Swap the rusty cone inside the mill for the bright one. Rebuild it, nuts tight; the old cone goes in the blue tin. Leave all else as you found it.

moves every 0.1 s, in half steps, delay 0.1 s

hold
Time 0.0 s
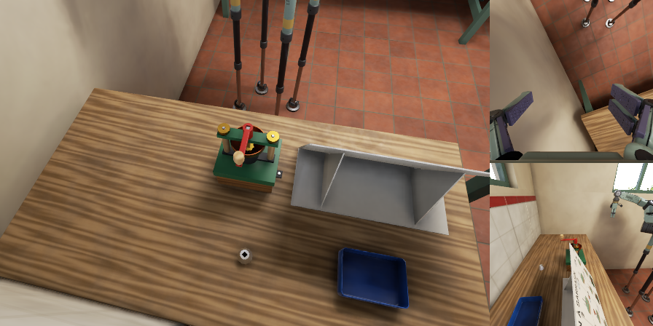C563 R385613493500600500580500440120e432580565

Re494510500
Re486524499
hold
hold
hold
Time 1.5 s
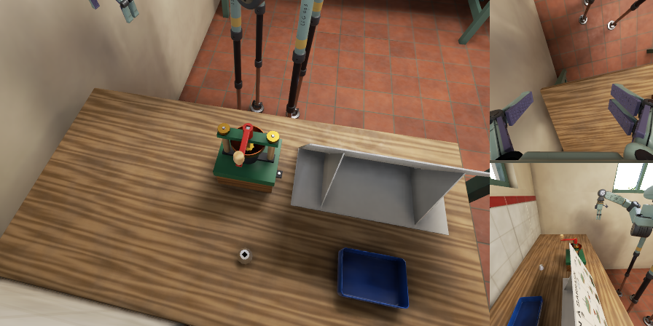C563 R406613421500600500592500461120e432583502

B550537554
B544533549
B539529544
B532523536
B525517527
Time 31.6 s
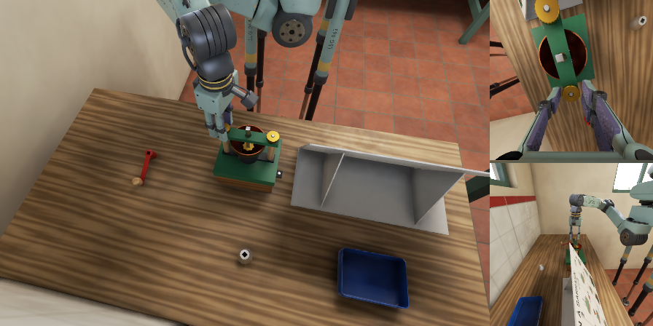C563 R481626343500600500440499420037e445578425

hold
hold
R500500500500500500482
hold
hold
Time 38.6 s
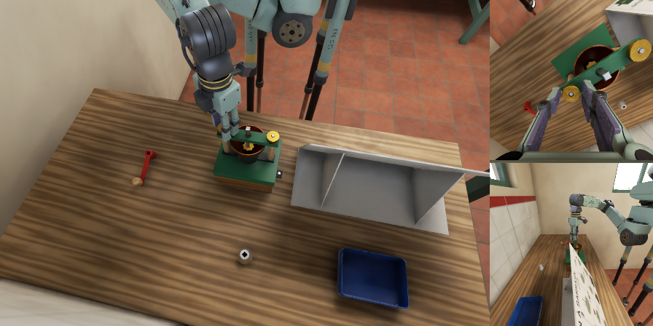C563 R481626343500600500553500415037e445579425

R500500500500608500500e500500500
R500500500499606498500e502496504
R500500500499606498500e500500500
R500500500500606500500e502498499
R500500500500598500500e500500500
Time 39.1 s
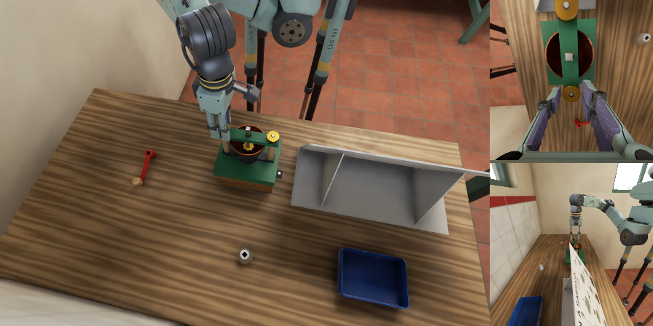C563 R481626343500600500455499411037e445578425

R500500500500562500500
hold
hold
R500500500500500500482
hold
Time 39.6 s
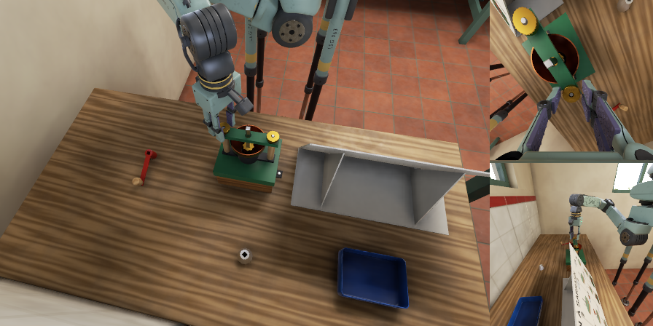C563 R481626343500600500433499426037e445578425

hold
hold
hold
hold
R498498501500492500500
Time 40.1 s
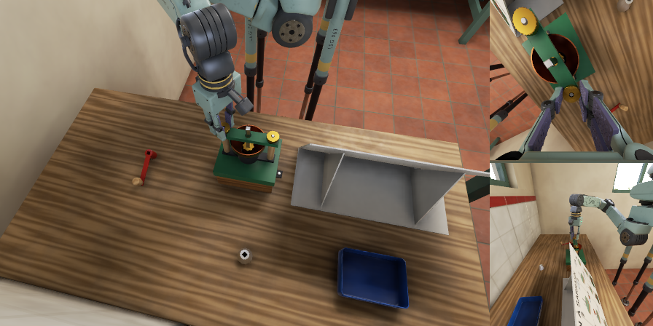C563 R482626343500600500433500426028e445578425

R500498500500454500500
R500498500500414500500
R500498500500396500500
R500498500500394500500e490530487
R499498498500394500500e496512495
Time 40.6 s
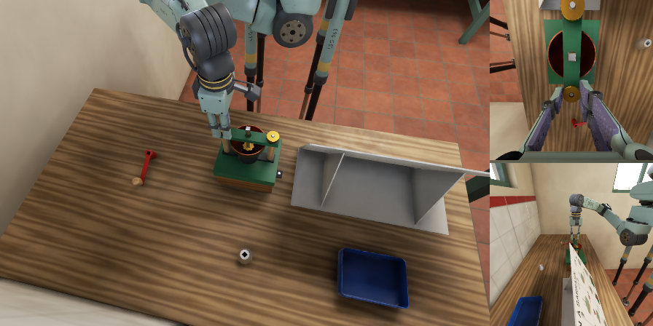C563 R482626343500600500500500400028e441587421

R499498498500394500500e501496502
R499498498500394500500e500498500
R499498498500392500500e500498500
R499498498500394500500e502494499
R499498498500394500500e500500500
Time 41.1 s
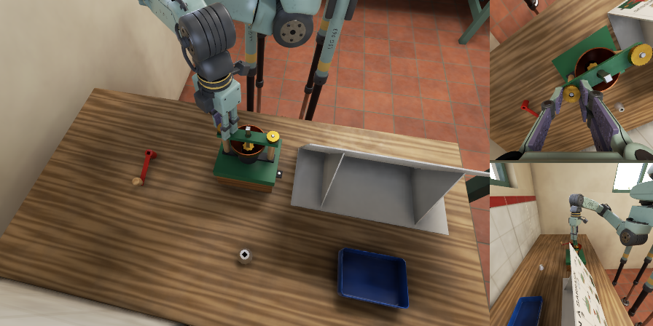C563 R481626343500600500586500448028e441587421

R499498498498396501500e503494501
R499498498498394501500e502496499
R501498497500394500500e500498500
R502498499500394500500e498504496
R502498499500394500500e499500498
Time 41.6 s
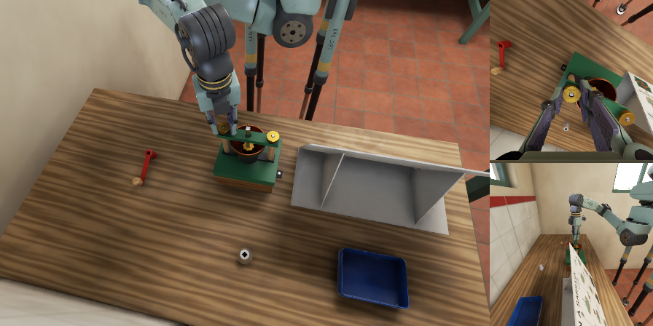C563 R481626343500600501590500544028e441587421

R502498499500392500500e501496502
R502498499499392498500e500500500
R500498500499394498500e501496502
R500498500500392500500e500500500
R502498499500392500500e500500500
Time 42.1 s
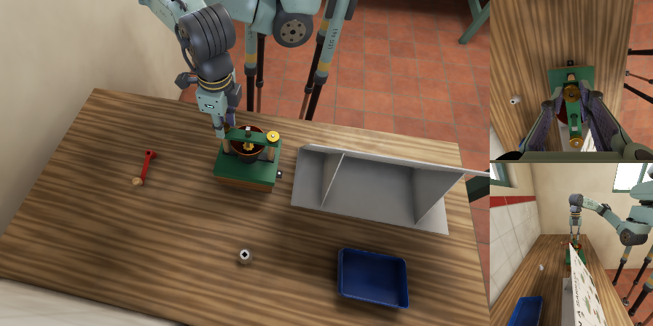C563 R481626343500600501498499600028e442587421

R502498499500394500500e502494504
R500498500500394500500e500498500
R500498500500392500500e501496502
R500498500500392500500e497506499
R500498500500396500500e498504501
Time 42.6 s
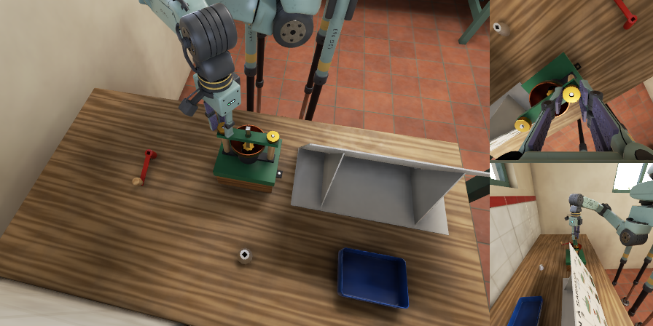C563 R481626343499600500420499560028e441587421

R500498500500394500500e497510497
R500498500500394500500e498504501
R500498500500402500500e497506499
R500498500500438500500
R500498500500478500500
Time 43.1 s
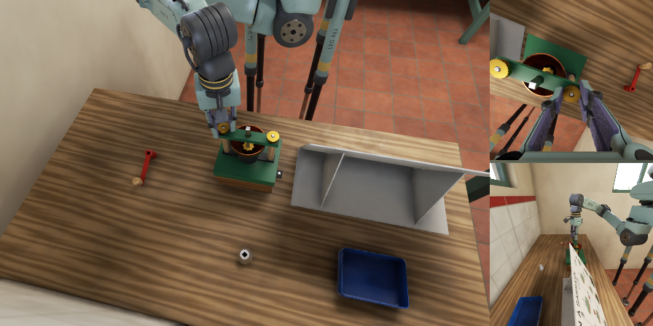C563 R481626343499600500402499478028e441589420

hold
hold
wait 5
R498498501500502500510
R498498501500500500509
R500496500500500500500
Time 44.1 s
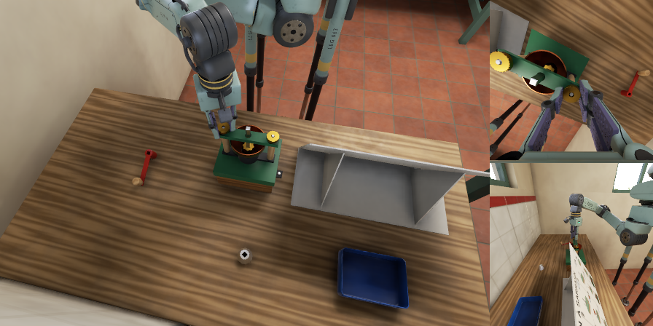C563 R481626343499600500403499477032e441590420

hold
R500500500500524500500e505484507
R500502500500566500500e511464517
R501500502500598500500
R500498500500604500500e517452521
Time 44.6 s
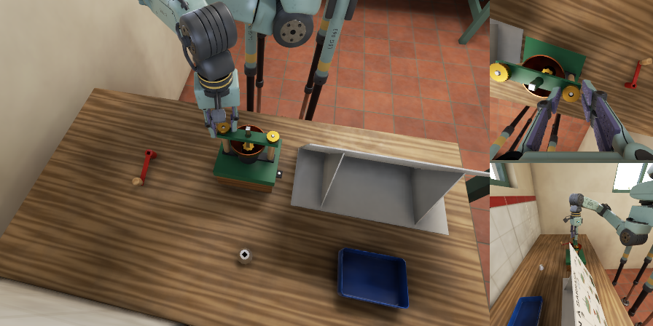C563 R481626343499600500400499509037e443583422

R500500500499608498500
R500500500500606500500e508480510
R500500500500606500500e499502498
R500500500500606500500e495510498
R500500500500608500500e498504501
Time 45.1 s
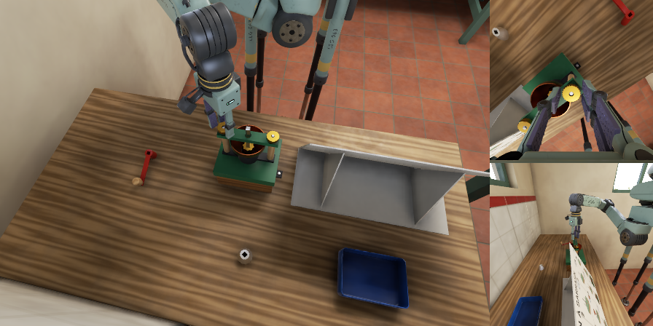C563 R481626343500600500455500589037e445579424

R500500500500608500500e497506499
R500500500500606500500e501498502
R500500500500604500500e500498500
R500500500500604500500e500500500
R500500500500606500500e502496504
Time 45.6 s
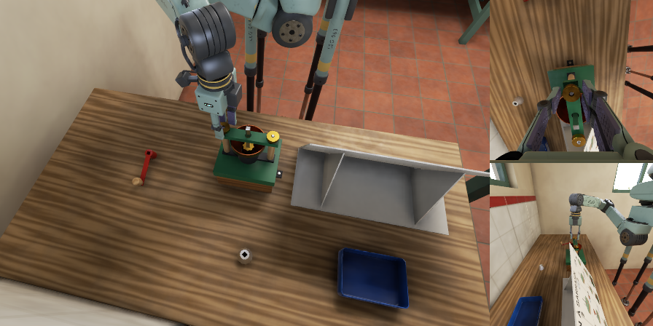C563 R481626343500600500552500585037e445578424

R500500500500606500500e500502500
R500500500500608500500e501498502
R500500500500606500500e500500500
R500500500500606500500e497508497
R500500500500606500500e500500500
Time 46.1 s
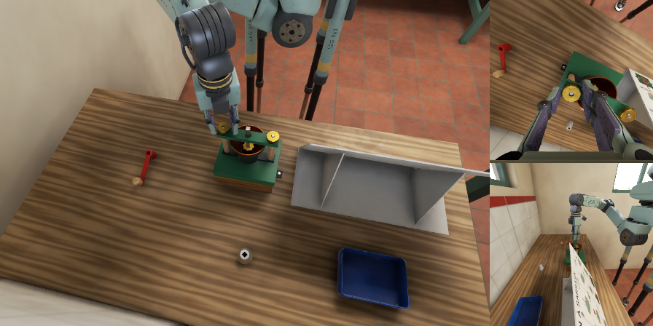C563 R481626343500600500600500502037e444579424

R500500500500608500500e500500500
R500500500500606500500e498502501
R500500500499606498500e501498502
R500500500499582498500
R500500500500538500500
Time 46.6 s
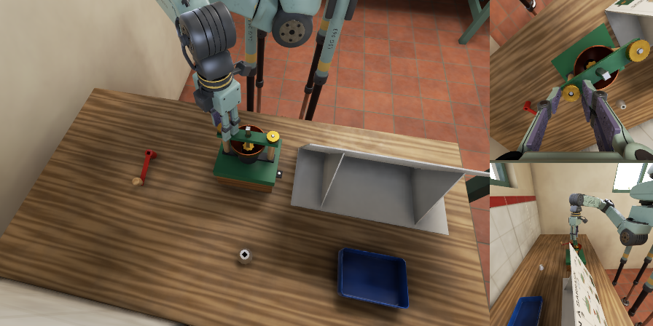C563 R481626343500600500556499417037e445577425

hold
hold
R500500500500500500482
hold
hold
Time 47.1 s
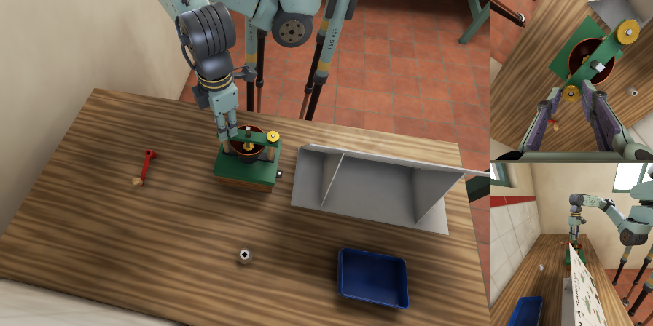C563 R481626343500600500547500412034e445577425

hold
hold
hold
hold
hold
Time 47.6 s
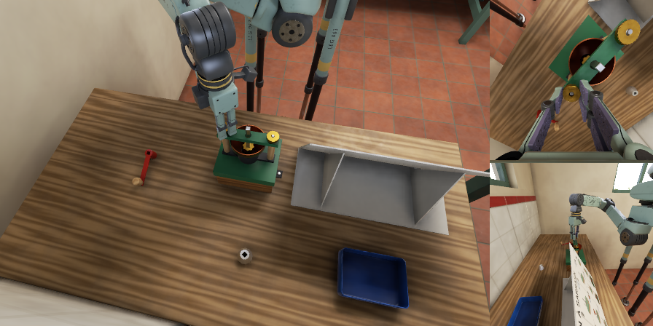C563 R481626343500600500548500412028e445577425

R500500500500476500500
R500500500500436500500
R502500499500410500500e482546482
R502500499500402500500
R502500499500400500500e489532485
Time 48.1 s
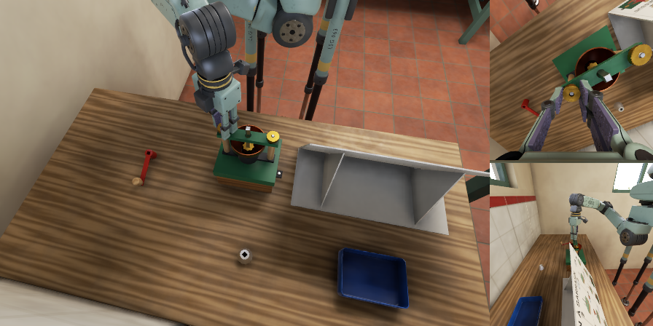C563 R481626343500600500585500447028e442586422

R500500500500400500500e498510494
R500500500500400500500e502494504
R500500500500400500500e500500500
R502500499500400500500e503492501
R502500499500400500500e499502498
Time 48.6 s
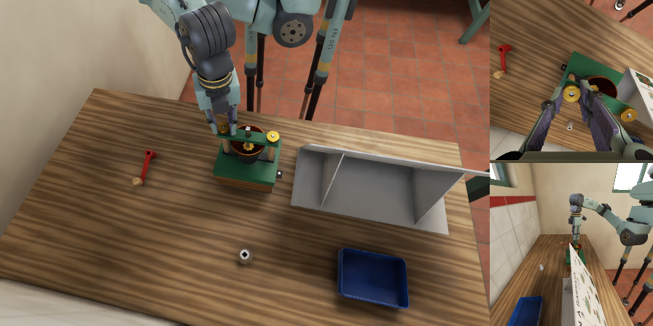C563 R481626343500600500592500539028e442586421

R500500500500400500500e499502498
R500500500500400500500e502496499
R500500500500400500500e500500500
R500500500500400500500e499504498
R500500500500400500500e499502498
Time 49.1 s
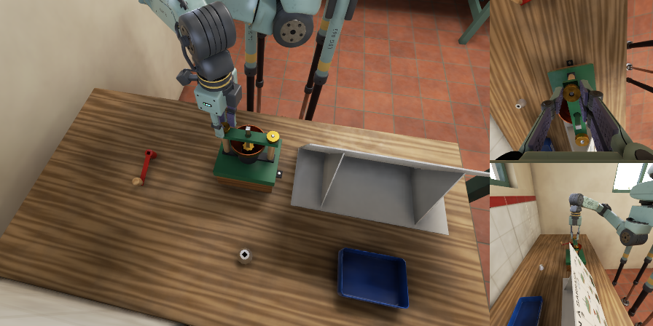C563 R481626343500600500522500598028e442587421

R500500500500398500500e503492501
R500498500500402500500e499502498
R500498500500400500500e500500500
R500498500500398500500e500502500
R501498502500398500500e502494504
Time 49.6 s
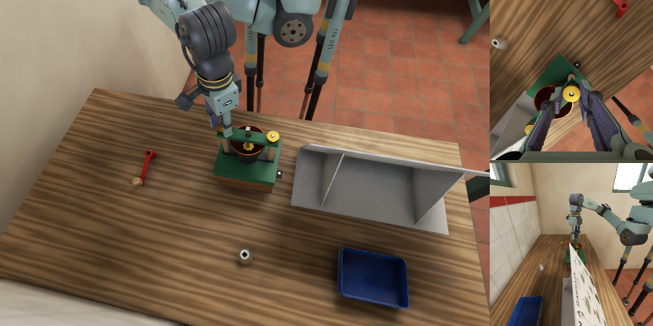C563 R481625343500600500433500574028e442587421

R500498500500422500500e501498502
R500498500500464500500
hold
hold
hold
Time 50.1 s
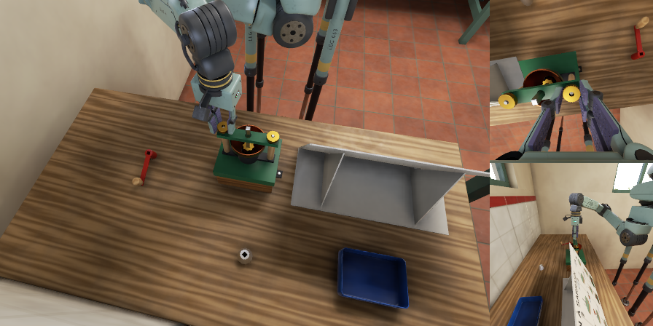C563 R481625343500600500407500537028e442587421

hold
hold
R500502500
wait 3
R500486500
R500470500
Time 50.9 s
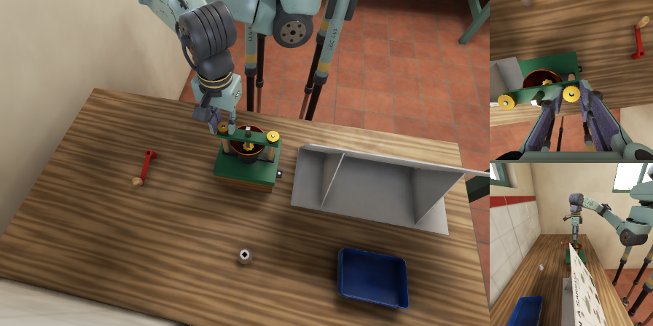C563 R481624343500600500407500537028e442586421

R500464500
R496466502500504500500e508476503
R480484510500516500500
R463506520500526500500
R445528529500532500500
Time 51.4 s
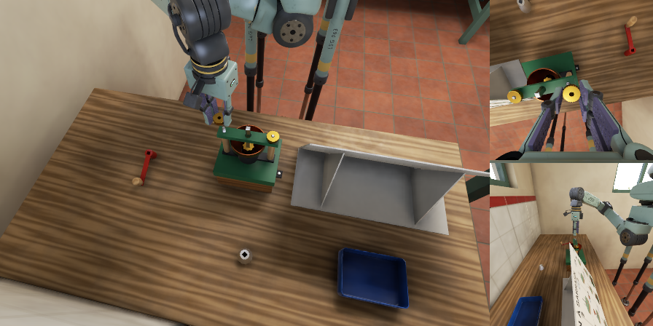C563 R477619345500600500412500547028e442584425

R434540534500534500500e496522562
R427548539501536502500e498524568
R424554542501536502500e500528567
R422556541500536500500e502532566
R422556541500534500500e505532559
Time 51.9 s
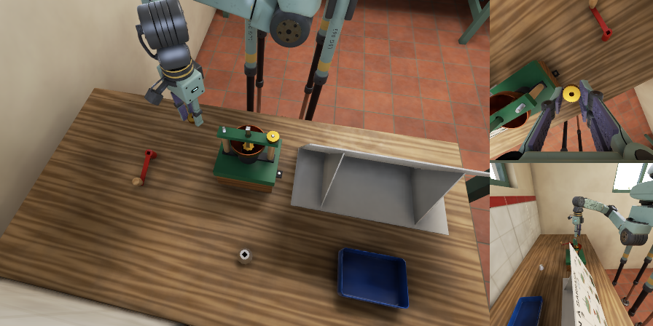C563 R457633356500600500433500574028e442592443

R424558540501534502500e507528553
R422562541501536502500e507532549
R426560540501534502500e508532544
R426560540501534502500e509530542
R426562540500536500500e509530537
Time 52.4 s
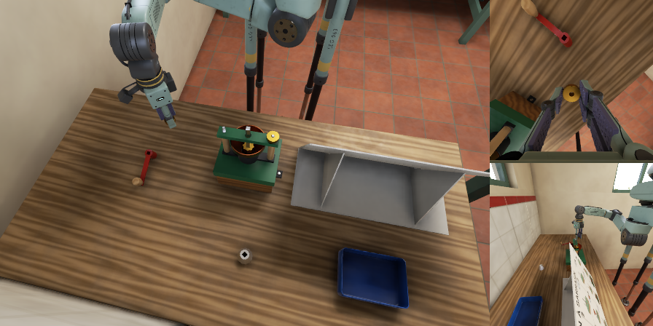C563 R436650367500600501461499592028e444601456

R429560538500536500500e508528529
R431562537501536502500e508532529
R438558532499534503500e507526521
R449552528501532502500
R461544521501528502500
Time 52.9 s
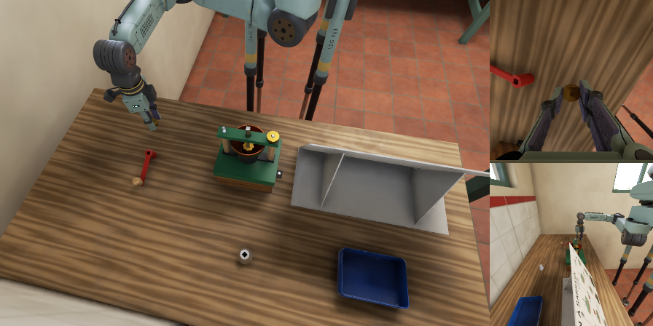C563 R418666377501600501493499600028e446609462

R479532511501518502500
R491520504500510500500
R498510501
R500504500500502500500
hold
